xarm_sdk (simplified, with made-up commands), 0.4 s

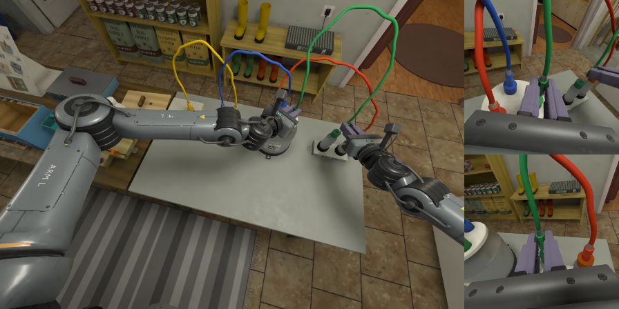R 655 -277 211, 89 27 -37, 29 -96 0, 14. L 637 -84 255, 78 -50 -37, -53 -84 1, 14. Base. Camera 219 15 736, 41 11 -91, 25 -97 0
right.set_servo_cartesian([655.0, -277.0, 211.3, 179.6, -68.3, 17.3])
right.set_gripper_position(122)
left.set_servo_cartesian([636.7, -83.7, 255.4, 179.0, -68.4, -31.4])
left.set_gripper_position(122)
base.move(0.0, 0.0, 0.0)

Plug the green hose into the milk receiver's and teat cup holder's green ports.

right.set_servo_cartesian([660.5, -274.9, 199.1, 179.6, -68.2, 17.3])
right.set_gripper_position(0)
left.set_servo_cartesian([641.7, -86.5, 242.8, 179.1, -68.5, -31.5])
left.set_gripper_position(0)
base.move(0.1, -0.1, 0.0)
